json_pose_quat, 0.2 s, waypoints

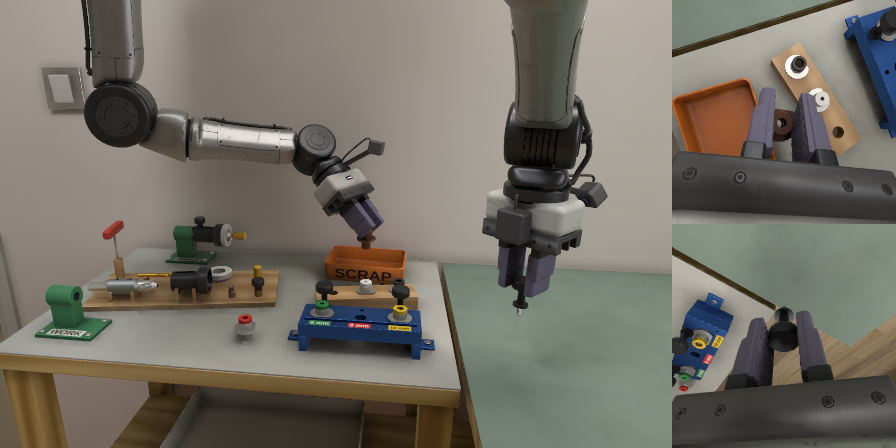R 541 -103 144, 0 0 -100, 50 -87 0, 24. L 409 193 121, 52 -51 -69, -70 -72 0, 18. Base. Camera 246 -599 385, 12 94 -31, 99 -13 0
{"right": {"position": [0.541, -0.103, 0.144], "rotation": [0.001, 0.967, 0.256, 0.001], "gripper": 0.024}, "left": {"position": [0.409, 0.193, 0.121], "rotation": [0.149, 0.852, -0.345, 0.364], "gripper": 0.018}, "base": [0.000, 0.000, 0.000]}

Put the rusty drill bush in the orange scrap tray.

{"right": {"position": [0.540, -0.103, 0.145], "gripper": 0.014}, "left": {"position": [0.419, 0.240, 0.096], "rotation": [0.090, 0.896, -0.222, 0.373], "gripper": 0.010}}
